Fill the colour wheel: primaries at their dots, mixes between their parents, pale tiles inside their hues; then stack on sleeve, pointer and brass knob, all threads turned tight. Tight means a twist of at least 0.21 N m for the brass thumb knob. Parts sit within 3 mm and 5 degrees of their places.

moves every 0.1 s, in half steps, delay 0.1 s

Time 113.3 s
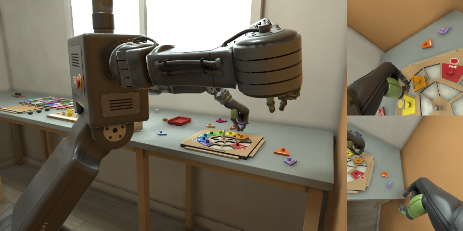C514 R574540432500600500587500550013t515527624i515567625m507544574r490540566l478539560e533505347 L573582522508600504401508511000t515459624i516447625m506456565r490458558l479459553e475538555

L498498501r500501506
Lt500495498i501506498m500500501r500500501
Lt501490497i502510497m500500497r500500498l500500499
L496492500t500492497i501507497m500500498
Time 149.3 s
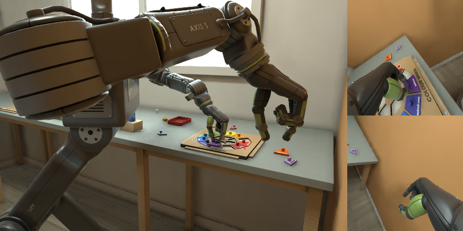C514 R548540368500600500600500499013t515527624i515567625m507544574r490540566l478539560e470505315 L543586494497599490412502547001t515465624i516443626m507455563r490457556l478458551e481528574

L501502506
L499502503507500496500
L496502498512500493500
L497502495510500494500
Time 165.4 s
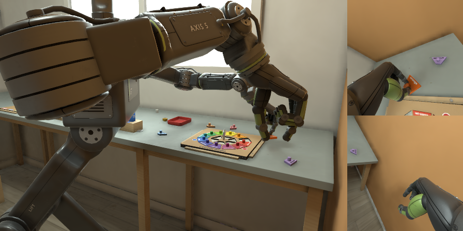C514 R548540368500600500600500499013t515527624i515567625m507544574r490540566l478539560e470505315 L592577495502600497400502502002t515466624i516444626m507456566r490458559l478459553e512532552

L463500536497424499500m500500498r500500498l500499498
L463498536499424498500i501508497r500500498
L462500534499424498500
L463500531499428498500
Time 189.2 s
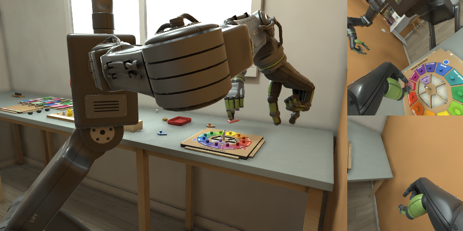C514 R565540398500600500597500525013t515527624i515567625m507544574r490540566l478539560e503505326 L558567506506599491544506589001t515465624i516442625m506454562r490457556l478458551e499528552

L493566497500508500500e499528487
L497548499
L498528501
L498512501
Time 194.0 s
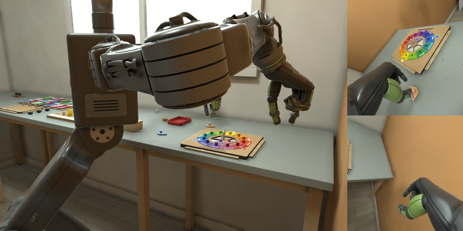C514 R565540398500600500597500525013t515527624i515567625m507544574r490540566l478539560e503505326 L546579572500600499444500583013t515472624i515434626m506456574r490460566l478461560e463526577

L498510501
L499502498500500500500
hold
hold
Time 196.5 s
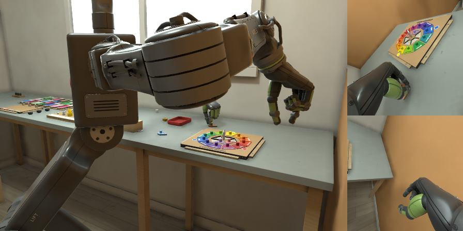C514 R565540398500600499597500525013t515527624i515567625m507544574r490540566l478539560e503505326 L546587573500600500443500582000t516460623i517449624m506456570r490460562l479460556e464530576

L500482493500502500500t500497501
L499498498t500497499
L498498501500500500500t501493498i501507498m500500499r500500499l500500499
L497492499t501494498i501505498
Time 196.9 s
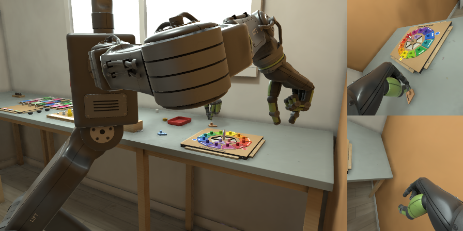C514 R565540398500600500597500525013t515527624i515567625m507544574r490540566l478539560e503505326 L546582571500600500444500583000t515460625i517448626m506456574r490460566l479461559e464528576

L497484499t500499499i500500499l501500500
L499476498t500502500i499493501m500500501r500500501l500500501
L499470498t500498500i499495501l500500501
L497468499t500509500i498487501
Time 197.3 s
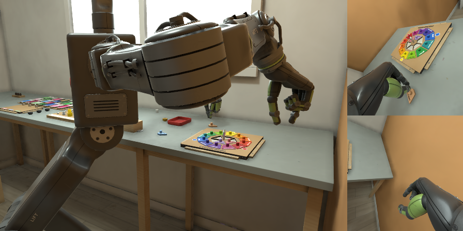C514 R565540398500600500597500525013t515527624i515567625m507544574r490540566l478539560e503505326 L546579571500600501444500583000t515462625i517449625m506456573r490460565l479461559e463527577

L497472499t500511499i498487500
L499480498i498486500
L500486500t500505500i499494499
Li500498499
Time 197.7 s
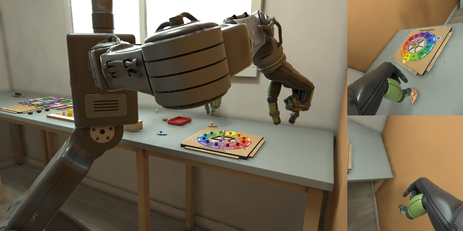C514 R565540398500600500597500525013t515527624i515567625m507544574r490540566l478539560e503505326 L546574571500600501444500583010t515471624i515436626m506456574r490460566l478461559e463525577

L497496499
hold
hold
hold
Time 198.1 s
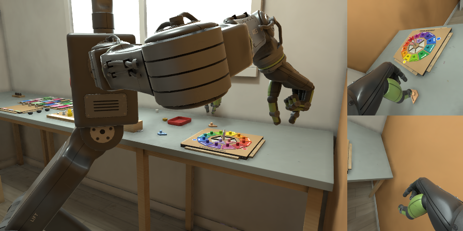C514 R565540398500600500597500525013t515527624i515567625m507544574r490540566l478539560e503505326 L546573571500600501444500583013t515473625i515434625m506456574r490460566l478461559e463525577

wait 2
L502510508
L506522515
L509532518
L507534519
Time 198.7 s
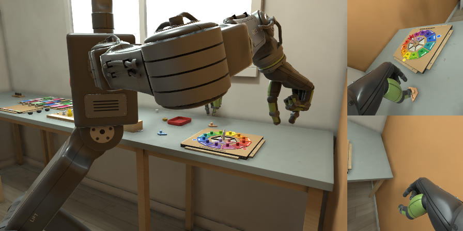C514 R565540398500600500597500525013t515527624i515567625m507544574r490540566l478539560e503505326 L547576573500600500444500583013t515473625i515434625m506456574r490460566l478461559e465526577

L503524512
L501512506
hold
hold
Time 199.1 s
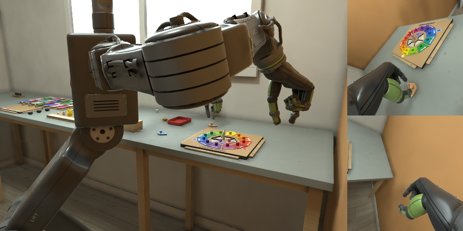C514 R565540398500600500597500525013t515527624i515567625m507544574r490540566l478539560e503505326 L548581576500600500444500583013t515473625i515434625m506456574r490460566l478461559e467528575

hold
hold
L497498499
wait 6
L499510498497500499500
L501522497
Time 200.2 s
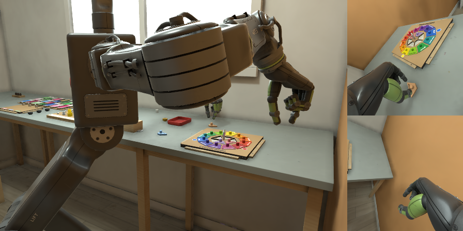C514 R565540398500600500597500525013t515527624i515567625m507544574r490540566l478539560e503505326 L548581576500600501444500583013t515473625i515434625m506456574r490460566l478461559e467528575

L501530497
L499528498t500493500i500504501
L499520498
L499512498t500494500i500505500
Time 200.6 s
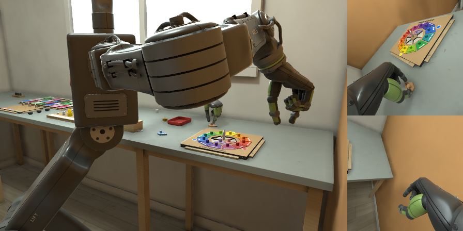C514 R565540398500600500597500525013t515527624i515567625m507544574r490540566l478539560e503505326 L549587576500600499444501583011t515471625i515435626m506456574r490460566l478461559e468531574

Lt500494500i501508500
Lt500495500
Lt500494500i501506500
Lt501495498i501506498
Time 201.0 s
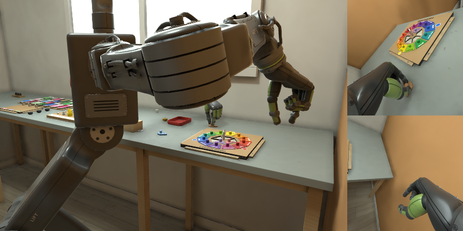C514 R565540398500600500597500525013t515527624i515567625m507544574r490540566l478539560e503505326 L549589575500600499444501583001t515465625i516441627m506456574r490460566l478461559e469532573

L498498501t501491496i502510496m500500497r500500497l501499498
Lt501490496i502510496
L499494498m500500497r500500497l501500497
L499470491500502500500t501491497m500500497r500500497l500500498
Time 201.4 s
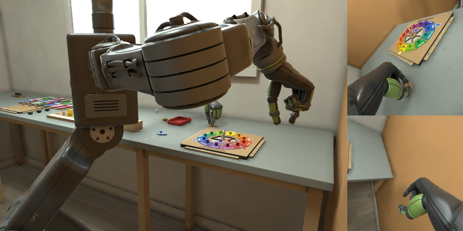C514 R565540398500600500597500525013t515527624i515567625m507544574r490540566l478539560e503505326 L549589576500600499444501583000t515464624i516442626m506456572r490460564l479460558e469532573

L502444480502504499500m500500497r500500497l500500498
L506420452501512497500m500500497r500500497l500500498e494468510
L511412421502518496500
L516430395502524496500m500500497r500499497l501499498
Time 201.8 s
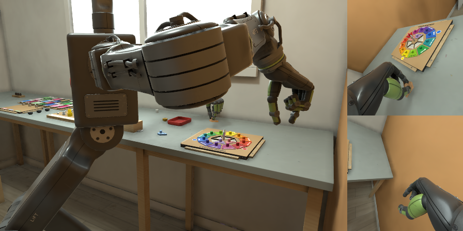C514 R565540398500600499597500525013t515527624i515567625m507544574r490540566l478539560e503505326 L550579571501600500448501585000t515464624i517442626m506456568r490460561l479460555e468528575

L521458376501530495500
L523480370503532493500m500500497r500499498l500499498
L522494373502530492500e544510476
L520498378500530493500t502491498m500499498r500499498l500499498e550510470
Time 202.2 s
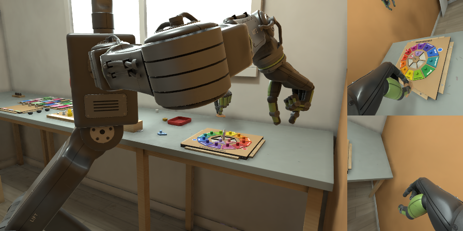C514 R565540398500600500597500525013t515527624i515567625m507544574r490540566l478539560e503505326 L555569545505600502467500594000t515464624i517442626m506456565r490459558l479459553e473527573

L519498384499528494500e552508466
L517498399500524496500
L513500420500518496500m500500499r499498500
L508506444500514496500
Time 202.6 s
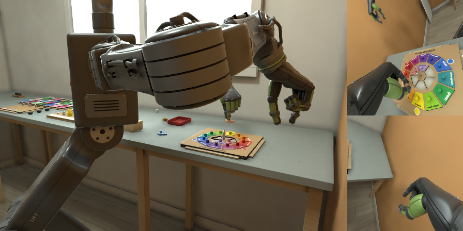C514 R565540398500600500597500525013t515527624i515567625m507544574r490540566l478539560e503505326 L560569521510600501487501599000t515464625i517443626m506455563r491458556l479458551e484528566

L505516465
L500536484499504498500
L499554494
L497556499
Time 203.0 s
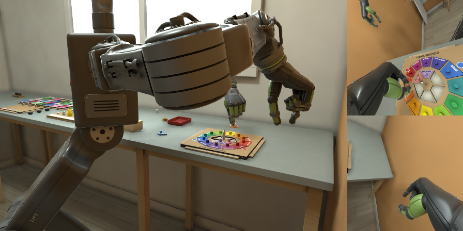C514 R565540398500600500597500525013t515527624i515567625m507544574r490540566l478539560e503505326 L561573512512599500494501600000t515464625i517443626m507455563r490457556l478458551e488531562

L498544501
L498526501
L498512501
hold
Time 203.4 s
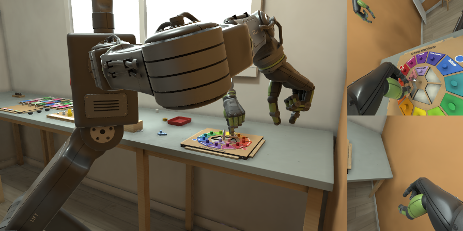C514 R565540398500600500597500525013t515527624i515567625m507544574r490540566l478539560e503505326 L561583511512599500494501600000t515464625i517443626m506455563r490457556l478458551e487536561

L498500501
hold
hold
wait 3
L495502503500500496500
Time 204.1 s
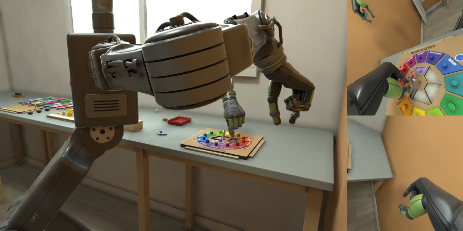C514 R565540398500600500597500525013t515527624i515567625m507544574r490540566l478539560e503505326 L561584511512599500494501600000t515464625i517443626m506455563r490457556l478458551e487536560

L493508504499498494500
L495510503499498494500
L498508501
L494506501
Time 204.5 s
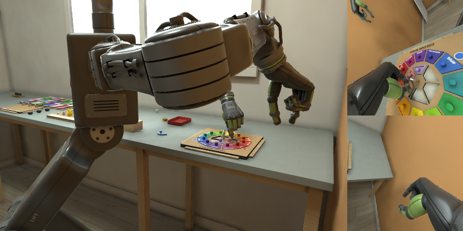C514 R565540398500600500597500525013t515527624i515567625m507544574r490540566l478539560e503505326 L561586512516599499493502600000t515464625i517443626m506455563r490457556l478458551e485537562

L493502500
L496500500501500509500
L503500501500500519500
L505502501500500519500t502490497r500500499
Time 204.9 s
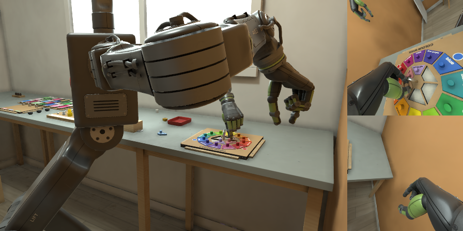C514 R565540398500600500597500525013t515527624i515567625m507544574r490540566l478539560e503505326 L560587512511599499493501600000t515464625i517442626m507455563r490457556l478458551e485538561

L504504500501500513500
hold
hold
hold
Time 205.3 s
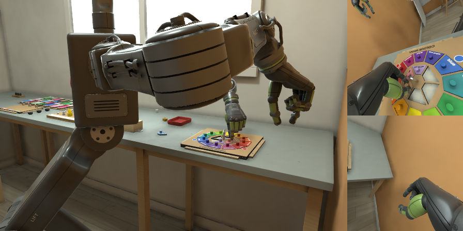C514 R565540398500600500597500525013t515527624i515567625m507544574r490540566l478539560e503505326 L561587512503600500493501600000t516464625i517442626m507455563r490457556l478458551e490537558

hold
L498500501
hold
L498500501
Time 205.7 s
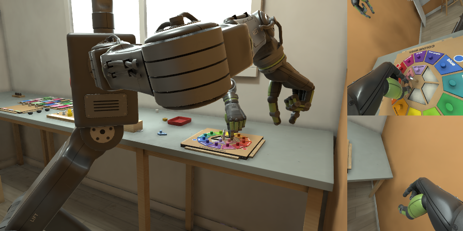C514 R565540398500600500597500525013t515527624i515567625m507544574r490540566l478539560e503505326 L561588512503600500493501600000t516464625i517442626m507455563r490457556l478458551e490537558

hold
L497500502
hold
Lt502493498i500507498
L498500501500498500500t501498499i500502499
Lt500501500i500499500e499494503
Lt500503500i500497500
L498496501t500505500i500495500
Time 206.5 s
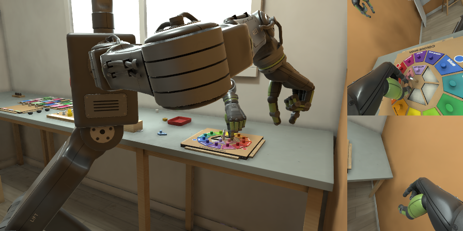C514 R565540398500600500597500525013t515527624i515567625m507544574r490540566l478539560e503505326 L561588512503600500492501600002t516465625i516442626m507455563r490457556l478458551e490537558

L498474501t499506500i499493500m500501505r500502504l500502504
L498448504500502500500t500503500m500501504r500501504l500501503
L492426514t500501500i499499500m500501507r500502507l501502506
L484418528500498500500t500502500i500499500m500500504l501501504
